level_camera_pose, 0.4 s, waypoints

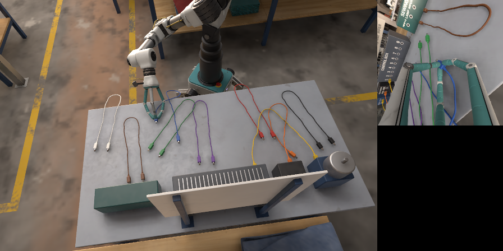R -221 1020 622, 9 59 -80, -7 81 58, 7, tips 0 -6 197, 11 6 199, -11 6 199. Base. Camera 1039, -5 87 49, 100 6 0
R445755405509559420493581558007t500500500i500500500m500500500 B500500500

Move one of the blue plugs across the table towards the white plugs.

R445755406509559420493581558009t500499500i501501500m498501500
